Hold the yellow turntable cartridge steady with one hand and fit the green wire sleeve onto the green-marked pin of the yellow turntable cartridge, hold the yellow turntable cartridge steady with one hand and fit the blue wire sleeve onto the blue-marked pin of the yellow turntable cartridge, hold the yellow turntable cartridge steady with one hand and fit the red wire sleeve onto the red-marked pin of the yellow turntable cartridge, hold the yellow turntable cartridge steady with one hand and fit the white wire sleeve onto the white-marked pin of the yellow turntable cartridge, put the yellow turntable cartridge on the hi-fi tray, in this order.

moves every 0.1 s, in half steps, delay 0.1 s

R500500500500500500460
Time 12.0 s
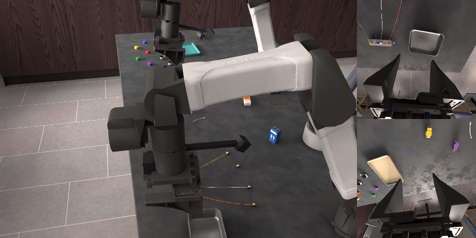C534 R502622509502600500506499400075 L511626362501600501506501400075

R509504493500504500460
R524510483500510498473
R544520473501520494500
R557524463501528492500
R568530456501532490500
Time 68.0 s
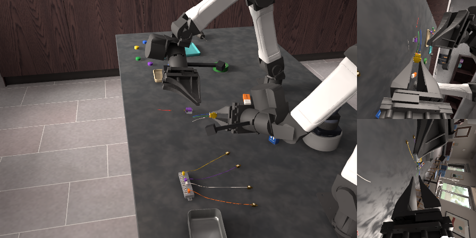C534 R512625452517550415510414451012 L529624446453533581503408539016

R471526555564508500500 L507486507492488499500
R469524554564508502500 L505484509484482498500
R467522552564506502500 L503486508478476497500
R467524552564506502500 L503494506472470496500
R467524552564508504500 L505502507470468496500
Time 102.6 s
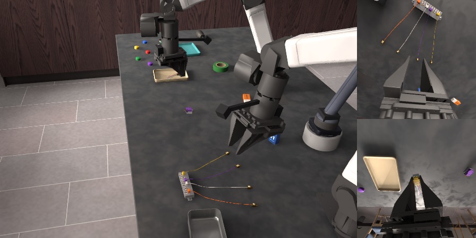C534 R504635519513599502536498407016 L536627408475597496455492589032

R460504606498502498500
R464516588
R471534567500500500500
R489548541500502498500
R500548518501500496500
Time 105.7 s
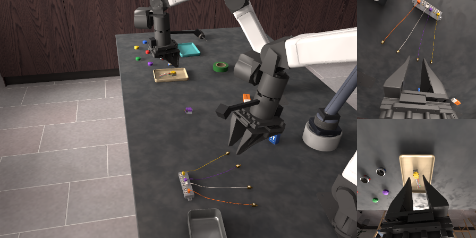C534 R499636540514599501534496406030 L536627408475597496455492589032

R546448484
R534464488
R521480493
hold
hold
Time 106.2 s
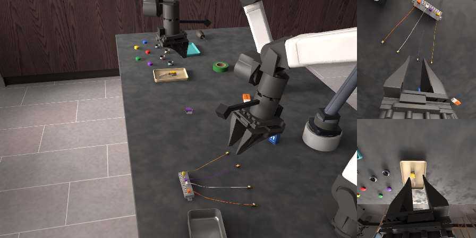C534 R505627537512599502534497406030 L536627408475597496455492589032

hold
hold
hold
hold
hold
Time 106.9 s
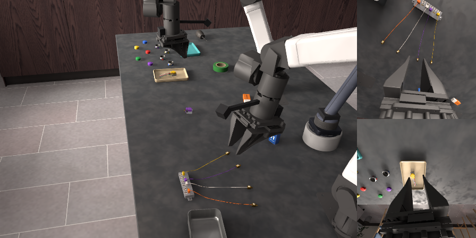C534 R506627537513599502534497406030 L536627408475597496455492589032

hold
hold
hold
hold
hold
hold
hold
hold
hold
hold
hold
hold
hold
hold
hold
hold
hold
hold
hold
hold
hold
hold
hold
hold
hold
hold
hold
hold
hold
hold
hold
hold
hold
hold
hold
hold
hold
hold
hold
hold
hold
hold
hold
hold
hold
hold
hold
hold
hold
hold
hold
hold
hold
L502500498
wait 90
done
